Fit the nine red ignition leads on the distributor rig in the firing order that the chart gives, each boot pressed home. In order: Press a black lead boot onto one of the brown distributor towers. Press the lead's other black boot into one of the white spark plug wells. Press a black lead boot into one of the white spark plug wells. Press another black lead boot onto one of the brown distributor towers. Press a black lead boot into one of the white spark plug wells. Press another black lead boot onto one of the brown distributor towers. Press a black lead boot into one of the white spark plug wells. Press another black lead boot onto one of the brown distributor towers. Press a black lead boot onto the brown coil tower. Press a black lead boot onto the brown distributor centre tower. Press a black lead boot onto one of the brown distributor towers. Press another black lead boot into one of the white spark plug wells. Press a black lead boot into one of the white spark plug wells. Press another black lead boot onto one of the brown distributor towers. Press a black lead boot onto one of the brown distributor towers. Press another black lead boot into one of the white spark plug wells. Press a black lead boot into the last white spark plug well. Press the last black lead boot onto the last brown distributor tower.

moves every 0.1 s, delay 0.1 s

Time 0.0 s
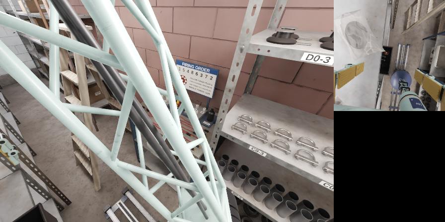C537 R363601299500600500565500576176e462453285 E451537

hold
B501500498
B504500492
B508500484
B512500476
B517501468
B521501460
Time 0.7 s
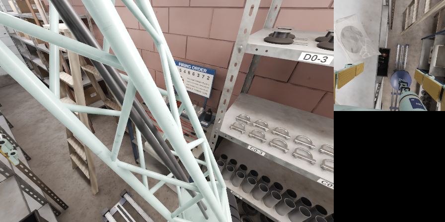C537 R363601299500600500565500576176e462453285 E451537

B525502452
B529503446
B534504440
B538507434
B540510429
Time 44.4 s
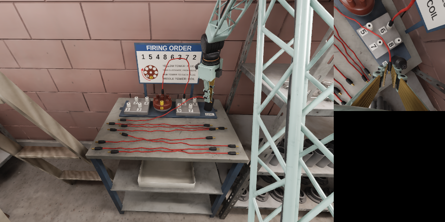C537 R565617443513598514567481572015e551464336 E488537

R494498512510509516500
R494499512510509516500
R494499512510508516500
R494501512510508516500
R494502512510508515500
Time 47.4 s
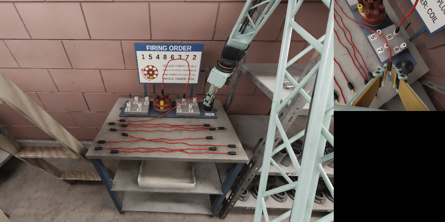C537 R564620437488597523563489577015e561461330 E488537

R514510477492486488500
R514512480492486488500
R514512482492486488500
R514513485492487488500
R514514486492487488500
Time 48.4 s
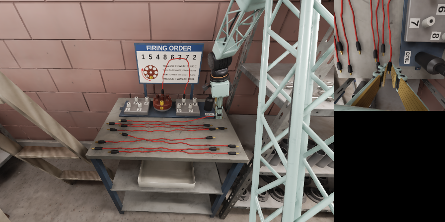C537 R579634420522598500512497599015e556465338 E488537

R508520498497493494500
R506518499
R503516499500499499500
R502511500
R501507500500500499511
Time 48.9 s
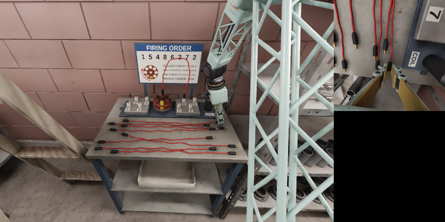C537 R583644419529596498504501600015e554471346 E488537

hold
R500502500
hold
R500500500
hold
hold
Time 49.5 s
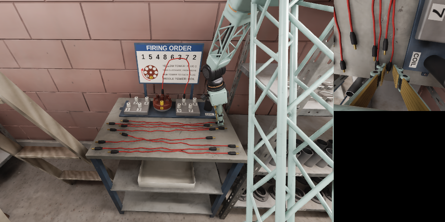C537 R583645419529596498504501600026e554472347 E488537

R499497500500500499500
R496494501500500497500
R491489501500499493500
R486487500500500489500
R481487500499500484500
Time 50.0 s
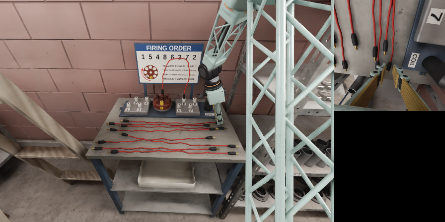C537 R580642419535594499503500600026e551471346 E488537

R478490501499500482500
R475493502499500480500
R475493501499500479500
R475495502499500480500
R478496501499500482500
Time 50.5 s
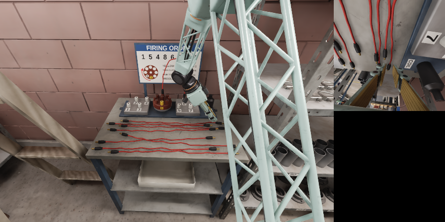C537 R569637420562578498503500600026e532475350 E488537

R484497501499500487500
R490498501499500492500
hold
hold
R500501500500500499500
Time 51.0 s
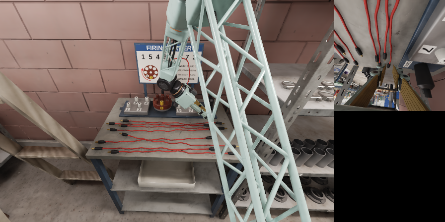C537 R563635420574567497503500600027e519482356 E488537

hold
hold
R506501499500501498500
R512504499499502495500
R522508499499504491500
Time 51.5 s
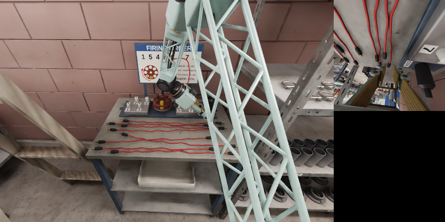C537 R563635420575566497504500600026e519483357 E488537

R529510499499505488500
R530512499499505487500
R525514499499503489500
R517515499500501493500
R510513499
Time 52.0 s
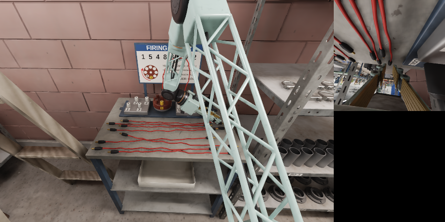C537 R577642419585551489512501599026e520495369 E488537

R504509500500500499500
R501506499
hold
hold
hold
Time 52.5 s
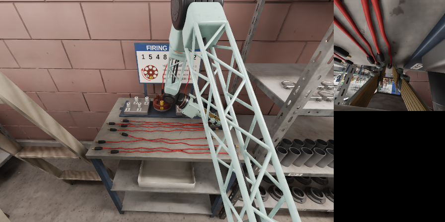C537 R579645419586550489512500599026e520500373 E488537

R500500500500500500474
hold
hold
hold
hold
hold
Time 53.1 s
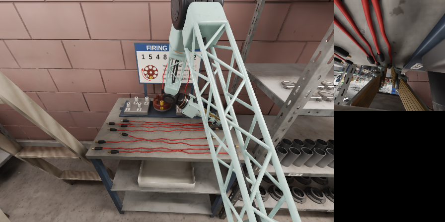C537 R579645419586550489512500599015e520499373 E488537

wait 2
R499496501
R497492501
R495484502501501502500
R494479504503502504500
R493477507505504508500
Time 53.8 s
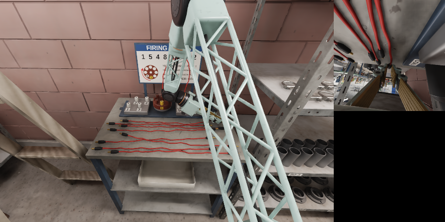C537 R578641420585551489513499599015e520497371 E488537

R493479510507506511500
R494480513509508513500
R495482513510508514500
R495484513510508515500
R494485513510508515500
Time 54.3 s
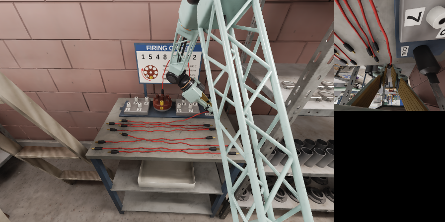C537 R574630425572569488526489596015e527484360 E488537

R494486514510508516500
R493487513510508516500
R494488513511507515500
R494489513511507515500
R495489513511508515500
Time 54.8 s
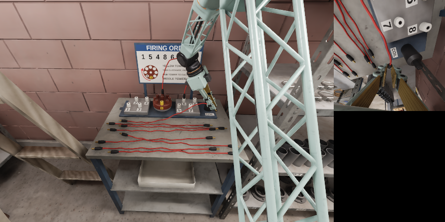C537 R571624432552585493541482589015e537474350 E488537

R494490513510508516500
R494491513510508516500
R494492513511508516500
R494493513511507516500
R494494512511507516500
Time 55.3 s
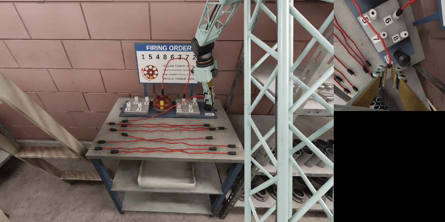C537 R567618439526596504560480577015e546467341 E488537

R494495513511508516500
R494496512510508516500
R494497512510508516500
R494498512511508516500
R494498512511507516500
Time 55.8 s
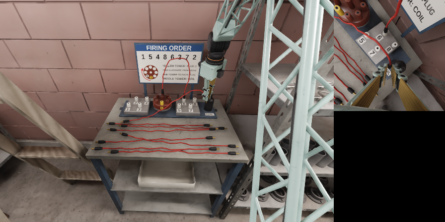C537 R564616446503598519575485564015e554464335 E488537

R494499512511507515500
R495501512510507515500
R495501511510507514500
R494503514509507513500
R491504518508506511500
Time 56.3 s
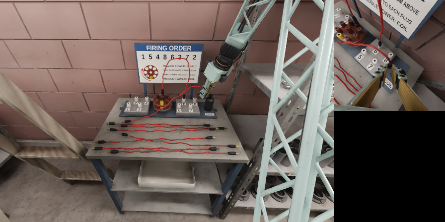C537 R560616452483591537585495552015e561462332 E488537

R489507523506504508500
R487508526503502505500
R487509524
R489510519501500501500
R493507511
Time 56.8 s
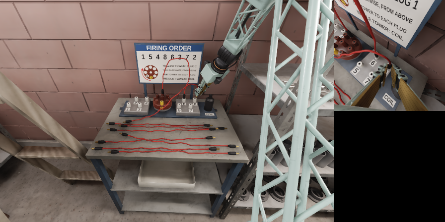C537 R555619463477587543588501547015e562467339 E488537

R497504505
R499503501
hold
hold
hold
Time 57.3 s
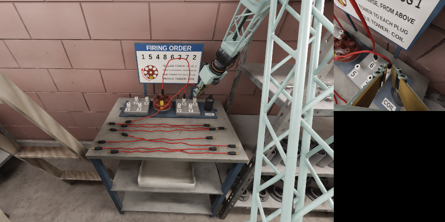C537 R553621466476586544588500547015e562469342 E488537

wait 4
R500503500
R500507500
R500510500
R500510500
R500506500
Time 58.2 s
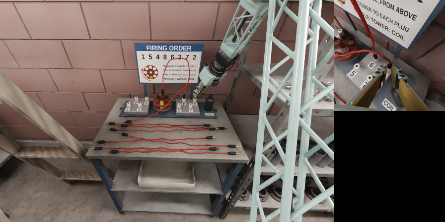C537 R553624466476587544588500547015e562470343 E488537

hold
R500501500500500499500
hold
hold
R500507500
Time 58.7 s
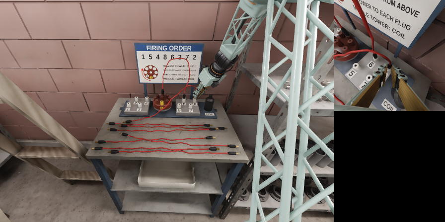C537 R553625466477587544588500547015e562470344 E488537

R500513500
R500516500
R500515500
R500514500
R500509499
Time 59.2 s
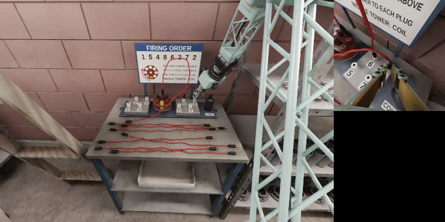C537 R553628466476586546588499547015e562471346 E488537

R500504500
R500499500
R500498499
hold
hold
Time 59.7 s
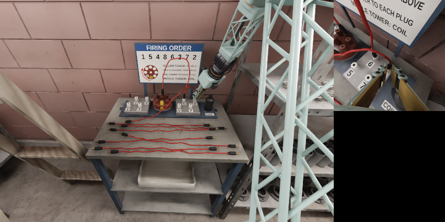C537 R553628466477587544588499547015e562471346 E488537

R501499500499500500510
hold
R501498498
R502495495
R505490489
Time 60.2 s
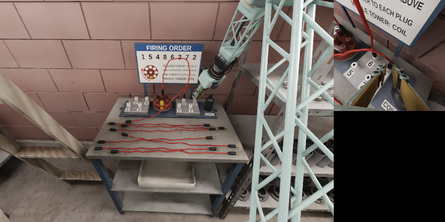C537 R553628466477587544588500547025e562471346 E488537

R508484484
R509478478500501501500
R506477475498502501500
R496482474495505501500
R484489475492509502500
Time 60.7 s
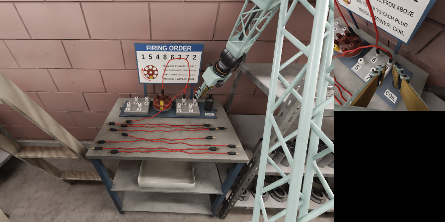C537 R556620458477586545589500546025e563464335 E488537

R474495478490512503500
R468498481489513503500
R464500483488513504500
R463501483487514504500
R463501484487514504500
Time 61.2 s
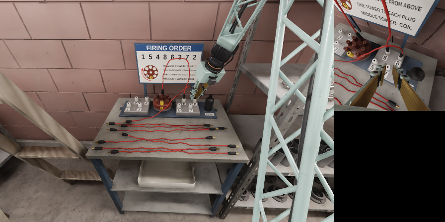C537 R544615446480591536596511526025e555459328 E488537

R462501485487514504500
R463502486488514505500
R463503487488514505500
R463504489488514505500
R462504490488514505500
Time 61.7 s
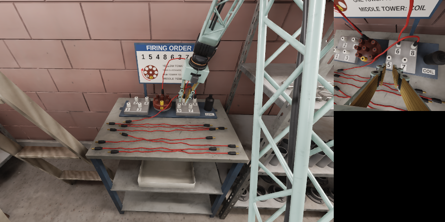C537 R525616438481596521598520496025e545460329 E488537

R463505491488514505500
R463504491488513506500
R463506493488514506500
R463507494488514506500
R462507495488514505500
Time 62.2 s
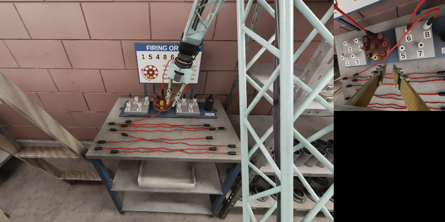C537 R507618433478597508592523469025e537464335 E488537

R463507496488514505500
R463508498489514506500
R463509499489514506500
R463510500489514506500
R463510501489514506500
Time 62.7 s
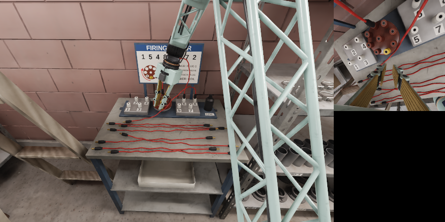C537 R486622431471596494577519439025e530470344 E488537

R464510502489515506500
R464511503489515506500
R463512504489515506500
R463513505489514506500
R466512506490514506500
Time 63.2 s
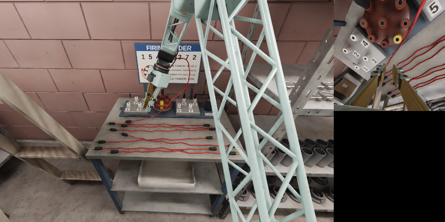C537 R469627431463591484559510420025e523480354 E488537

R470511507491513506500
R478508505494509505500
R486506504497505504500
R494502501499503503500
hold
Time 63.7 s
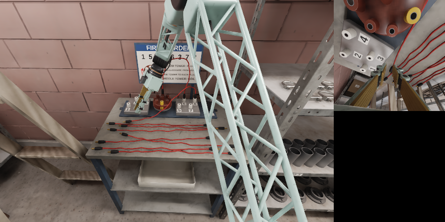C537 R454632434453586479541500409025e519488362 E488537

hold
R500500501500500500500
hold
hold
R495503496499502504500
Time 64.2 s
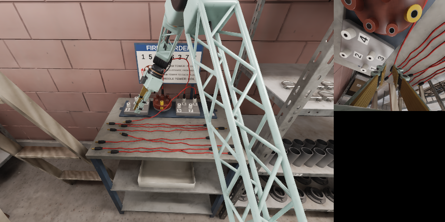C537 R453632434452585479540500408025e519488362 E488537

R490506491498504508500
R486510486496507512500
R483510482495508515497
R482512482495508516500
R483512483495508515500
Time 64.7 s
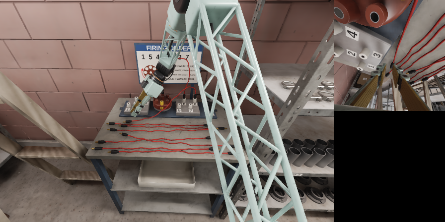C537 R448636429438576480532500405025e521489364 E488537

R487513489496506511500
R490513494498503506500
R493511497
R495509498500500501500
R498505502
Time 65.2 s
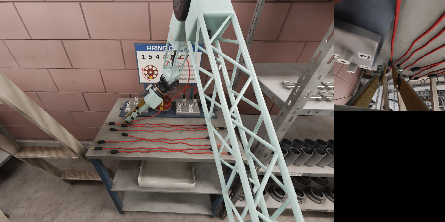C537 R441642424426565482524500403022e521494369 E488537

R498502504
R498500506
R498500505
R500502503
R500503500
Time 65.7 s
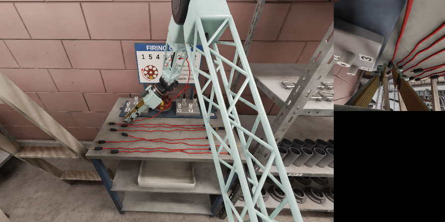C537 R440643425426564482524500403022e520496370 E488537

R500504499
R500504499
hold
hold
R500500500500500500478
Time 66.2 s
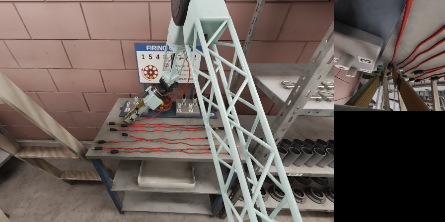C537 R440645425426564482524500403022e520497371 E488537

hold
hold
hold
hold
hold
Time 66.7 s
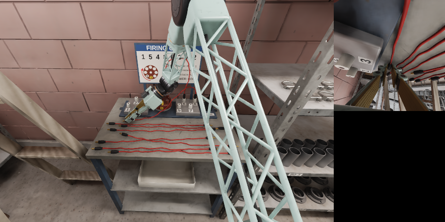C537 R440645425426564482524500403016e520497371 E488537

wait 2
R501496500
R502491500
R504482501501500498500
R506475502502500495500
R506471502505500491500
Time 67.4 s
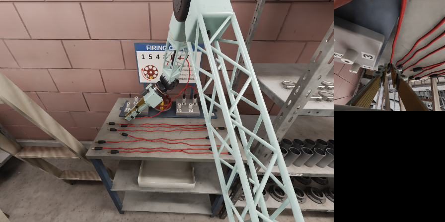C537 R441641425426565482523501403015e521494368 E488537

R505472503507500487500
R504474503509500484500
R505477505509500482500
R506479505510500482500
R507481507510500482500
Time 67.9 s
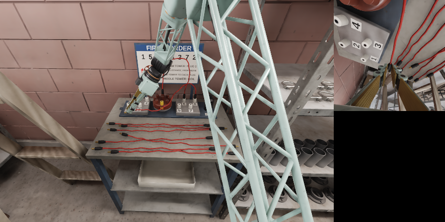C537 R444626427444582492524508403015e519479352 E488537

R507482507510500482500
R507484508510500481500
R508485509510500481500
R508485510510500481500
R509487510509500481500
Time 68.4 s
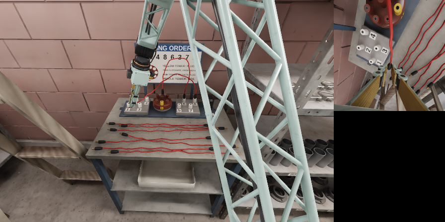C537 R448617431470595507529516406015e513470337 E488537

R509489511508500481500
R510489512508499481500
R510491513508499480500
R511491514508499480500
R512492515508499480500
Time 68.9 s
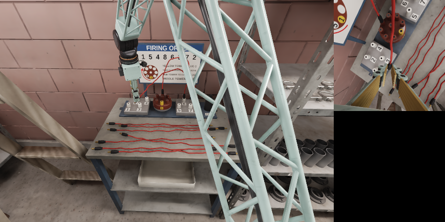C537 R453612437501598520536518408015e504469332 E488537

R512493517507498480500
R513495518506497479500
R513496519505497479500
R514497520505497479500
R515498522504496480500
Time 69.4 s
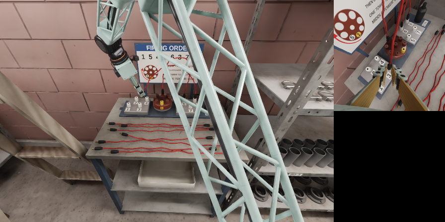C537 R460608446531591529545513412015e494475334 E488537

R516500524503495480500
R520501525503495482500
R523504525502496485500
R526505524502497491500
R527508522501498495500
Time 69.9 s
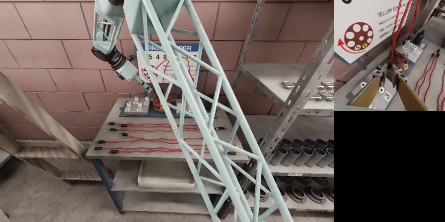C537 R470608458552578534554501416015e485485343 E488537

R523508516
R516509511
R509507506
R505505503
hold
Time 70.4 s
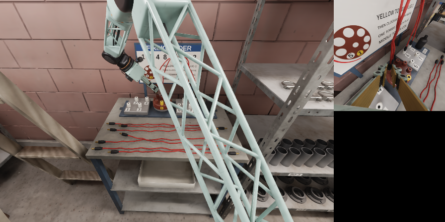C537 R479612464554577535555500416015e488488348 E488537

hold
hold
R499502499501501498500
R500504499501502496500
R501507500501501496500
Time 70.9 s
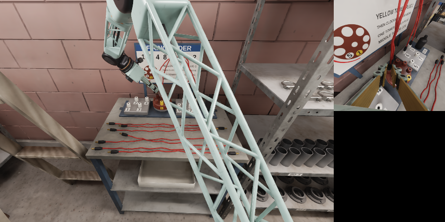C537 R479613464555576536554500416015e488488349 E488537

R502508502
R502507501
R501506500
R501505500
hold
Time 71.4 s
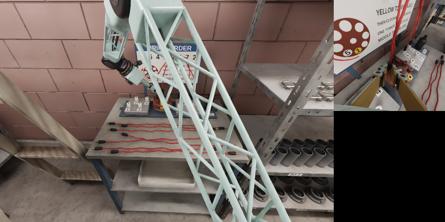C537 R480616465557574536554500416015e486491350 E488537

hold
R501508500
R500513500
R500516500
R500516500
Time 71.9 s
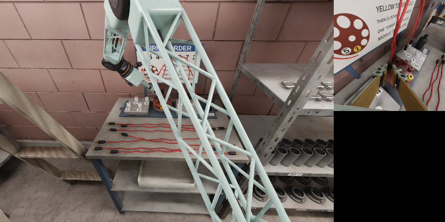C537 R479618465558573537554500416015e485492351 E488537

R501514500
R501511500
R501506500
R501500500
R501499500
